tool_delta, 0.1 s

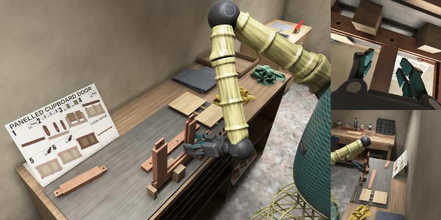R 121 775 763, -65 49 58, -66 0 -75, 69. Base. Camera 918, 0 61 79, 100 0 0

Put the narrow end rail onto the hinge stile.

R500500500500500500500 B500500500
